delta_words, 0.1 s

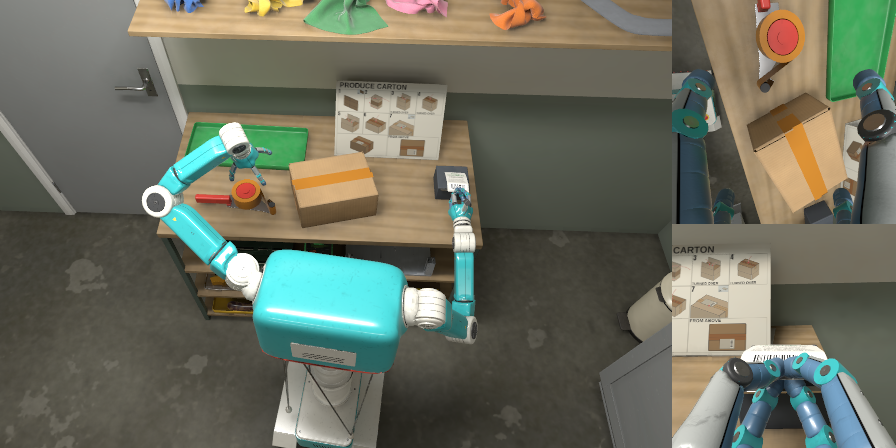R 440 1515 1110, 4 -1 100, 69 72 -2, 0, tips 0 -6 122, 7 0 122, 0 6 123, -6 0 123. L -272 1305 1058, 6 95 32, -59 -23 78, 126, tips 0 73 124, 73 0 123, 0 -73 123, -73 0 123. Base. Camera 1642, 0 84 54, 100 0 0

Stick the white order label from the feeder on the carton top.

R up 4 near 2 tipaway 0t500513492i482500488m500478484r524500482 L right 0i500500500m500500500 B500500500
